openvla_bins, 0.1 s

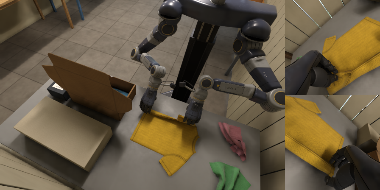R 46 81 968, -4 59 81, -40 73 -55, 34, tips 15 22 124, 21 72 125, 4 71 125, -12 72 122, -27 74 109. L 242 137 875, -3 59 81, 41 -73 55, 0, tips 15 -39 125, 22 -53 126, 3 -48 124, -13 -47 122, -28 -49 109. Base. Camera 1642, 4 -59 -81

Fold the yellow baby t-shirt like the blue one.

128 130 130 128 129 129 92 128 128 128 128 128 128 128 128 128 128 128 128 128 128 128 128 128 128 128 128 128 0 128 128 128 128 128 128 128 128 128 128 128 128 128 128 128 128 128 128
